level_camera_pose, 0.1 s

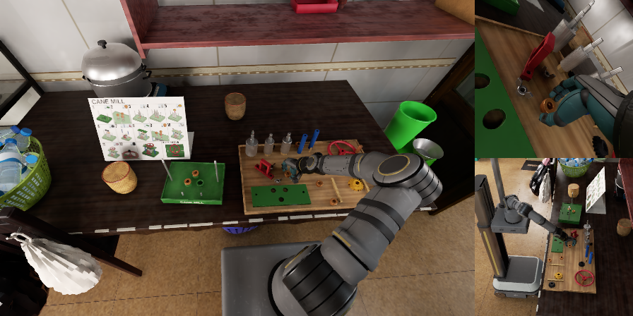R 225 770 515, 1 100 0, -44 0 90, 36, tips 12 15 104, 18 63 105, 3 64 105. Base. Camera 1542, 0 79 61, 100 0 0
R556693379501600500456500590036t500500500i500500500m500500500 B500500500

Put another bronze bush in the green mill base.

R556693379500600500456500590027t500505500i500495500m500495500
